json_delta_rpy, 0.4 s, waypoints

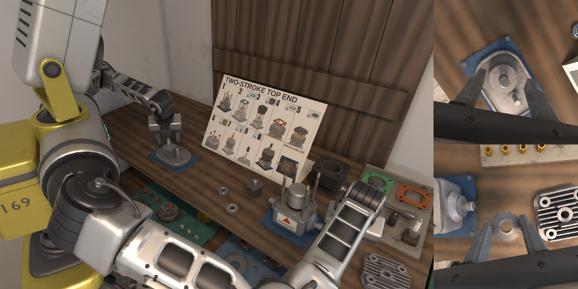R 573 -306 88, 31 20 -93, 56 -83 0, 42. L 333 328 81, 14 35 -93, 93 -36 0, 60. Base. Camera 92 -570 679, 37 74 -57, 89 -45 -1

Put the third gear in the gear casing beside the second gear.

{"right": {"position": {"x": -13.4, "y": -9.4, "z": 24.1}, "rotation": {"roll": 0.4, "pitch": 0.3, "yaw": -17.1}, "grip": 0.29}, "left": {"position": {"x": 10.9, "y": -56.9, "z": 24.8}, "rotation": {"roll": 0.0, "pitch": 0.6, "yaw": -11.3}}, "base": {"forward": 0.2, "left": 0.0, "turn_left": 0.0}}
